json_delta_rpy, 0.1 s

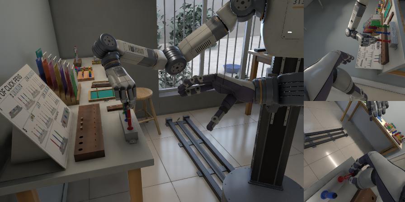R 440 -564 132, -1 0 -100, 52 85 0, 8, tips 15 34 125, 24 57 126, 7 58 126, -10 40 66, -21 39 59. L 563 -298 208, 48 -71 -52, 51 71 -49, 96, tips 15 12 123, 21 -106 124, 4 -106 125, -13 -107 122, -28 -104 102. Base. Camera 1085 -207 453, -85 -35 -39, -36 93 -4

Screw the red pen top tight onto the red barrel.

{"right": {"rotation": {"roll": 0.0, "pitch": 0.0, "yaw": -1.5}, "grip": 0.04, "thumb": {"thumb_x": 0.0, "thumb_y": 1.0, "thumb_z": 0.0}, "index": {"index_x": 0.0, "index_y": 1.0, "index_z": -0.5}}}
